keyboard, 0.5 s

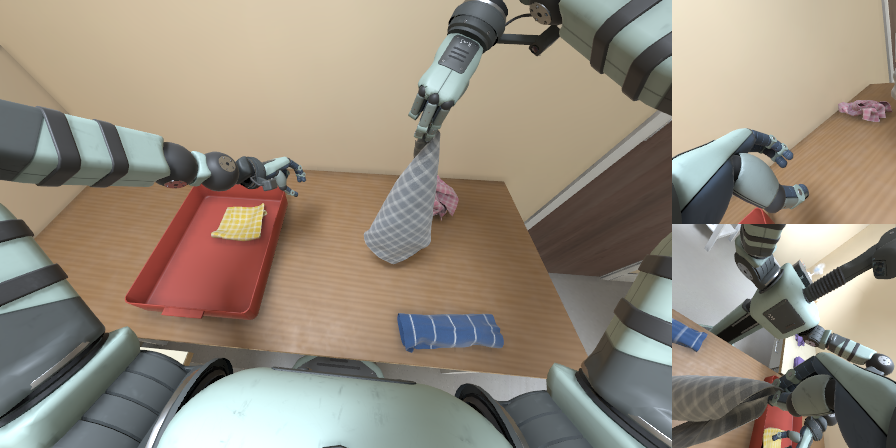R 139 210 321, -14 98 10, -54 1 -84, 0, tips 13 36 105, 22 40 105, 6 40 105, -8 36 47. L -98 414 407, 46 89 5, -26 19 -95, 32, tips 13 -17 105, 20 -62 105, 5 -62 105, -8 -34 56. Base. Head 5 55. Camera 638, 0 82 57, 100 0 0

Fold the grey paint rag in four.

R> a15 s10 L> d7 r5 w10 i4 e19 j5
